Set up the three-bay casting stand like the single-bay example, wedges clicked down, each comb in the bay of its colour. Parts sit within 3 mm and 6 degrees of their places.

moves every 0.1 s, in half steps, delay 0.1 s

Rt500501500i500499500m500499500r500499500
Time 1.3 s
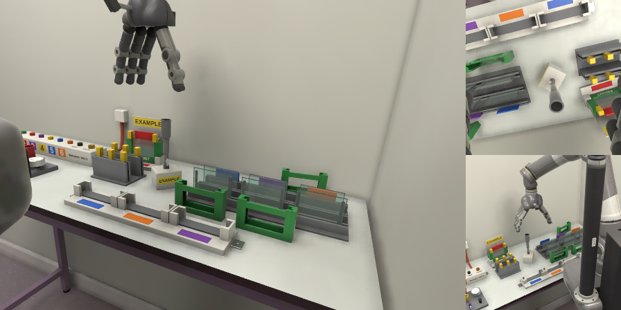C518 R449506412500600500422500562152t500408676i530590678m500590678r470590678e439394324

R502500499500502500500t500509500i500491500m500491500r500491500
R504502498500508500500t500512500i500488500m500488500r500488500
R509506495500516500500t500510499i500489499m500489499r500489499
R513510491500524500500t500508499i500490499m500490499r500490499
R517512489500532500500t500507500i500489500m500489500r500489500
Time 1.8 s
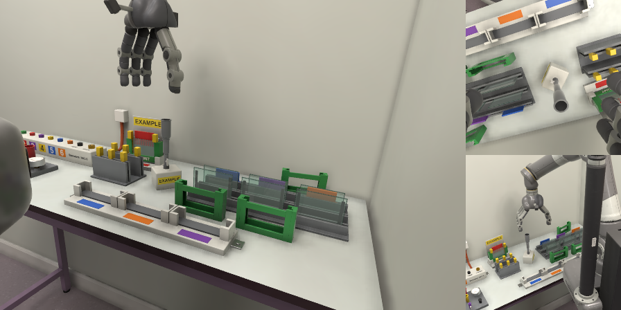C518 R451508411500600500430500571131t500421676i530575678m500575678r470575678e439394324

R520514487501540502500t500507500i500488500m500488500r500488500
R524516485501544502500t500507500i500488500m500488500r500488500
R526516484500546500500t500507499i500488500m500488500r500488500
R526518484502548499500t500508499i500488500m500488500r500488500
R526518484502548499500t500509499i500488500m500488500r500488500
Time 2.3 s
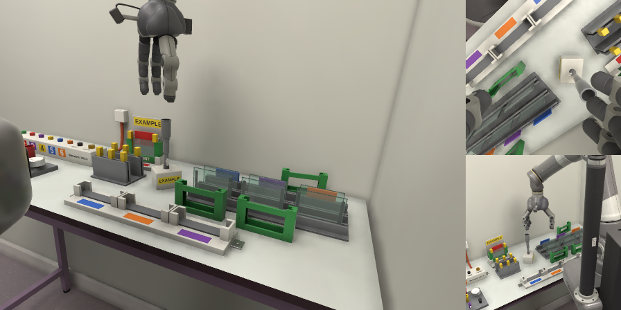C518 R457512407500600501466499594102t500431676i530556678m500556678r470556678e439394323

R528516485500548500500t500510500i500488500m500488500r500488500
R526516484500548500500t500511500i500488500m500488500r500488500
R526518484502548499500t500511500i500488500m500488500r500488500
R526518484502548499500t500511500i500488500m500488500r500488500
R526516484500548500500t500511500i500488500m500488500r500488500
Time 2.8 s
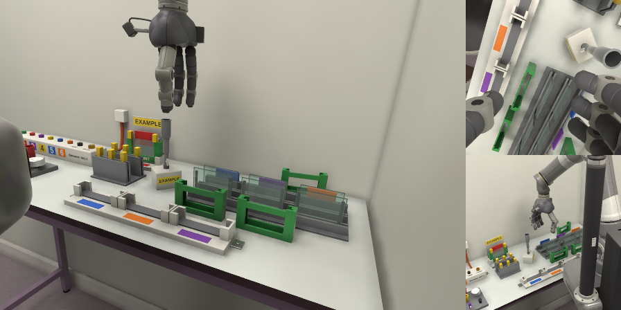C518 R465517403500600502512498599069t500446676i530538678m500538678r470538678e440394323

R526518484500548500500t500512500i500488500m500488500r500488500
R524518485502548499500t500512500i500488500m500488500r500488500
R526516484502548499500t500512500i500488500m500488500r500488500
R526516484502548499500t500512500i500495500m500495500r500495500
R526518484502548499500t500512500i500495500m500495500r500495500
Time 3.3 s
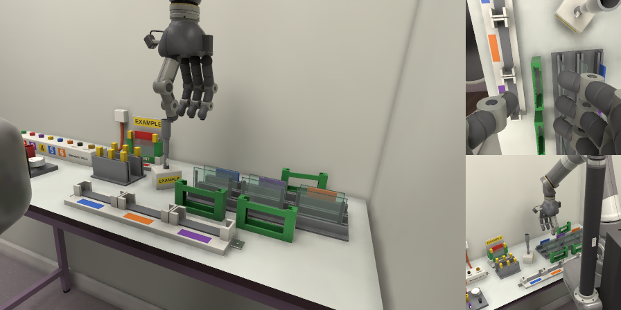C518 R472522399501600502556497583036t500462676i530522678m500522678r470522678e441394324

R526518484500548500500t500512500
R524518485500548500500t500512500
R527516486501548497500t500503499i500497499m500497499r500497499
R526516484501548497500t500513495i500492497m500492497r500492497
R524518485500546500500t500503500i500499500m500499500r500499500
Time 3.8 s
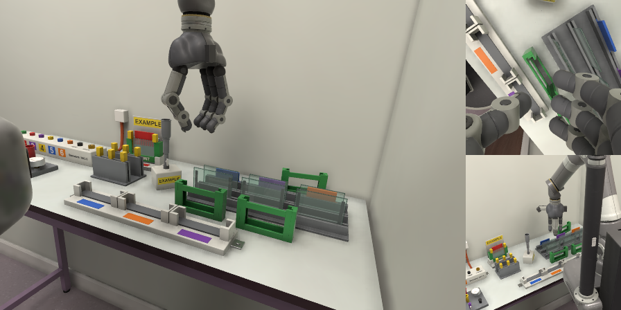C518 R479527395503600502588496548017t500476675i530516677m500516677r470516677e442395326

R526518484500546500500t500511497i500496499m500496499r500496499
R527518486499548498500t500499502i500504501m500504501r500504501
R524516485501548497500t500503500i500499500m500499500r500499500
R526516484501548497500t500497502i500503501m500503501r500504501
R526518484499548498500
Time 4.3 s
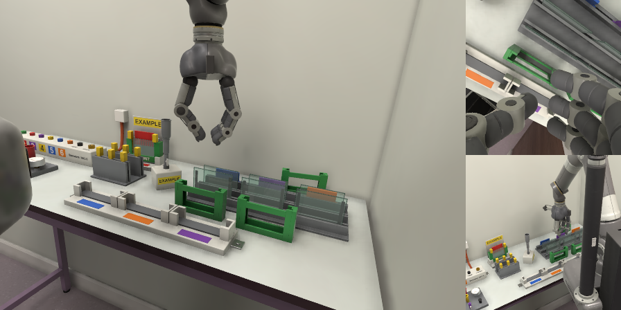C518 R486532391505600500600495503011t500481675i530516677m500516677r470516677e443397329

R525518487499548498500
R525518487499548498500
R526518484499548498500m500501500
R526518484500548500500i500501500
R526518484502548499500
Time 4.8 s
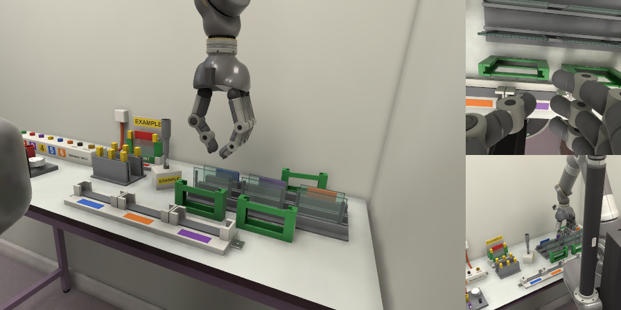C518 R493536387505600497592495462015t500480675i530518678m500518678r470519678e444399333

R526518484499548498500
R527518486499548498500
R527518486499548498500
R526518484499548498500
R526518484499548498500
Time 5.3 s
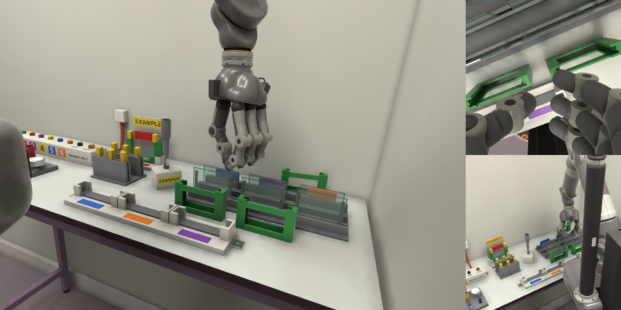C518 R500542383504600495565494424015t500480675i530518678m500518678r470519678e446402339

R527520486499548498500
R527520486500548500500
R526520484500548500500
R526520484497546499500
R526520484497546499500
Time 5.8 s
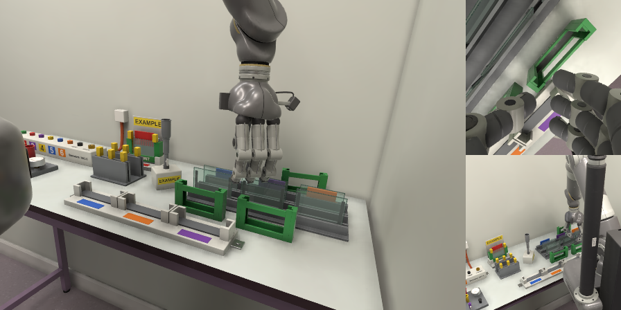C518 R507547378501600493523493403015t500480675i530518678m500518678r470519678e449407345

R525520487499548498500
R526520484500548500500
R526520484500546500500
R522520486500540500500
R519520488499534498500
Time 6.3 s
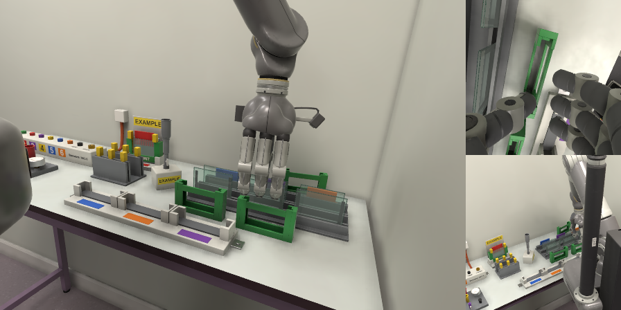C518 R515554374497600492475491404015t500480675i530518678m500518678r470519678e453414352

R514516493499524498500
R507512496500514500500
R504506498500508500500
hold
hold
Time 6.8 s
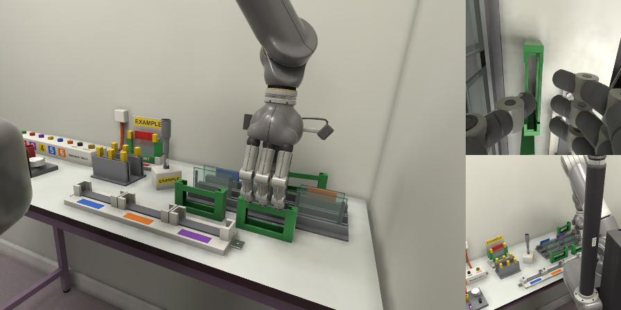C518 R517556373497600492462491408015t500480675i530518678m500518678r470519678e455417355

R501512502
R502522504
R501526502502498499500
R500526500
R499526498
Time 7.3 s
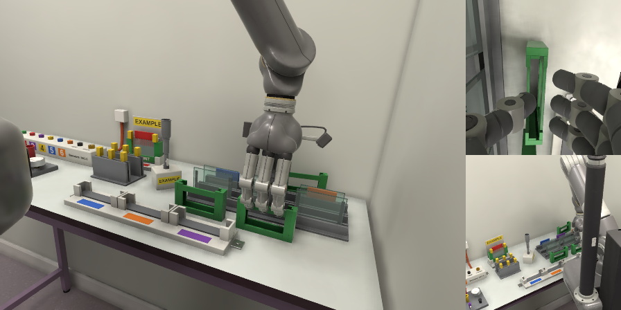C518 R517561374497600492463492408015t500480675i530518678m500518678r470519678e456419356

R500522500
R501512502
hold
hold
Rt500503500i500496500m500496500r500496500
Rt500504500
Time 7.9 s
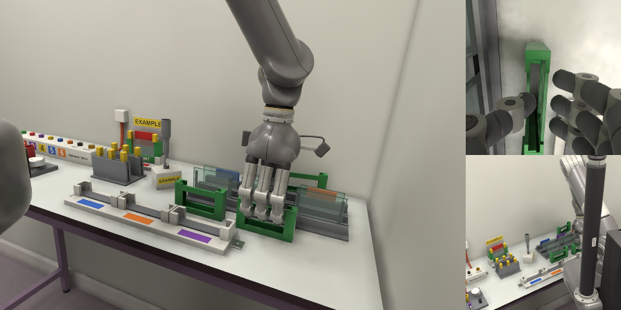C518 R517565374497600493463492408015t500480675i530518678m500518678r470519678e458421358

Rt500504500i500496500m500496500r500495500
Rt500504500i500495500m500496500r500495500
Rt500504500m500496500r500496500
Rt500504500i500495500m500496500r500495500
Rt500504500i500495500m500495500r500495500
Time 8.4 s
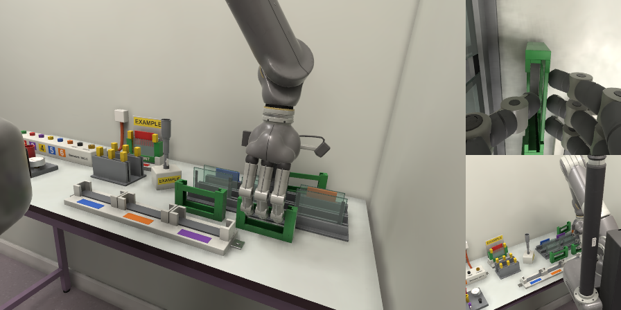C518 R517565374497600493463492408004t500485675i530512678m500513678r470512678e458421358

Rt500499500i500495500m500495500r500495500
Rt500504498i500499499m500499499r500499499
Rt500511495i500496498m500497498r500496498
Rt500519491i500493496m500494496r500493496
Rt500518491i500492496m500492496r500492496
